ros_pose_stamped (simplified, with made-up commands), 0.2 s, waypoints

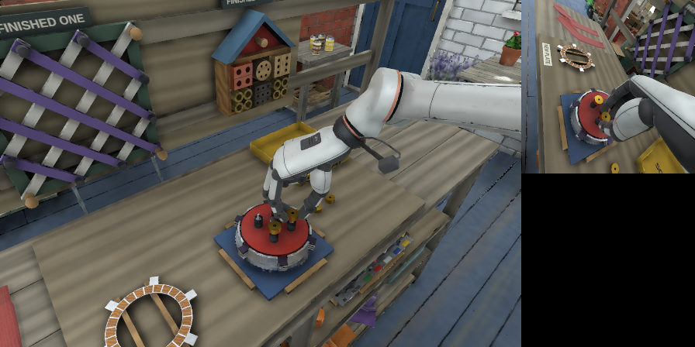R 551 26 133, 0 1 -100, 69 73 1, 15, tips 22 49 176, 34 87 178, 8 83 177, -14 60 80, -31 60 73. Base. Camera 238 390 614, 59 -51 -63, -63 -77 3
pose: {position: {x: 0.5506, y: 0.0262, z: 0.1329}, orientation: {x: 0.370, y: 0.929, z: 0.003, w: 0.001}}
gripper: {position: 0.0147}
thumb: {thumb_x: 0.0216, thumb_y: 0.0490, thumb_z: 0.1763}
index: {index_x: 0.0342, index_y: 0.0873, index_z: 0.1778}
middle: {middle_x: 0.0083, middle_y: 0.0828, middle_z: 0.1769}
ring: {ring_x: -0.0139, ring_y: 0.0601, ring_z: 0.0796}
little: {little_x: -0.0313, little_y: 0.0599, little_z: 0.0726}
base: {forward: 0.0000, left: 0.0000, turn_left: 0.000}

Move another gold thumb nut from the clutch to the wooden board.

pose: {position: {x: 0.5508, y: 0.0264, z: 0.1335}, orientation: {x: 0.373, y: 0.928, z: 0.000, w: -0.004}}
gripper: {position: 0.0002}
thumb: {thumb_x: 0.0236, thumb_y: 0.0698, thumb_z: 0.1697}
index: {index_x: 0.0320, index_y: 0.0758, index_z: 0.1740}
middle: {middle_x: 0.0088, middle_y: 0.0748, middle_z: 0.1739}
ring: {ring_x: -0.0140, ring_y: 0.0604, ring_z: 0.0792}
little: {little_x: -0.0308, little_y: 0.0599, little_z: 0.0726}
base: {forward: -0.0001, left: 0.0000, turn_left: 0.000}
